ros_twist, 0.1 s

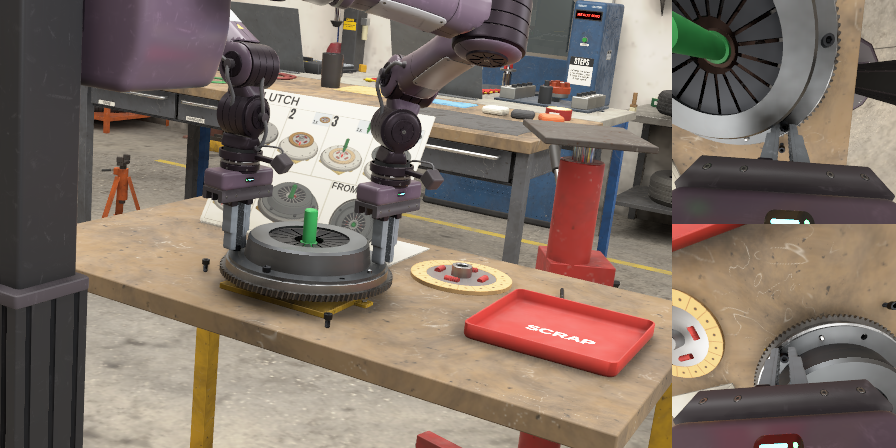R 469 -203 871, 1 0 -100, -99 17 -1, 12. L 352 8 870, 0 0 -100, -99 17 0, 12. Base. Camera -870 -909 1296, 83 50 -24, 53 -84 9

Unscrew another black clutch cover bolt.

right_twist: {linear: {x: 0.013, y: 0.000, z: 0.000}, angular: {x: 0.01, y: -0.02, z: 1.78}}
right_gripper: {position: 0.000}
left_twist: {linear: {x: -0.010, y: 0.002, z: 0.000}, angular: {x: 0.01, y: 0.01, z: 1.76}}
left_gripper: {position: 0.000}
cmd_vel: {linear: {x: 0.000, y: 0.000}, angular: {z: 0.00}}
